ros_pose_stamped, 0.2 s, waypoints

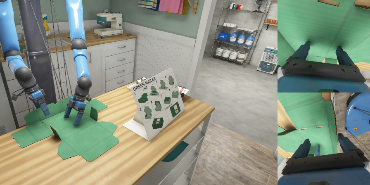R 406 -221 68, 23 19 -95, -97 3 -23, 94. L 518 -122 20, 1 -46 -89, 100 2 0, 88. Base. Camera 1361 -560 711, -56 67 -48, 74 67 8
right_pose: {position: {x: 0.4057, y: -0.2208, z: 0.0683}, orientation: {x: -0.696, y: 0.702, z: -0.015, w: 0.150}}
right_gripper: {position: 0.0938}
left_pose: {position: {x: 0.5182, y: -0.1224, z: 0.0196}, orientation: {x: 0.681, y: 0.693, z: -0.167, w: 0.170}}
left_gripper: {position: 0.0877}
base: {forward: 0.0000, left: 0.0000, turn_left: 0.000}

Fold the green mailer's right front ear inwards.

right_pose: {position: {x: 0.4113, y: -0.2764, z: 0.0491}, orientation: {x: -0.703, y: 0.697, z: -0.010, w: 0.139}}
right_gripper: {position: 0.0638}
left_pose: {position: {x: 0.5150, y: -0.1226, z: 0.0015}, orientation: {x: 0.683, y: 0.692, z: -0.164, w: 0.166}}
left_gripper: {position: 0.0880}
base: {forward: -0.0001, left: 0.0001, turn_left: 0.000}
